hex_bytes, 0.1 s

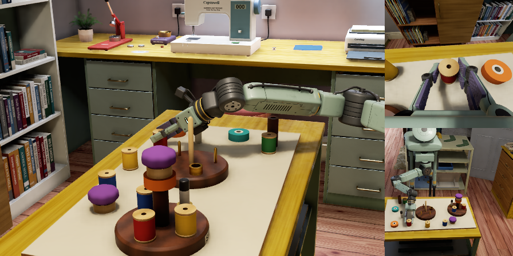R -97 484 1337, -76 55 35, 42 0 91, 40. Base. Camera 537, -1 33 94, 100 2 0

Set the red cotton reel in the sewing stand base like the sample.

8028007FA800800800B48800800800
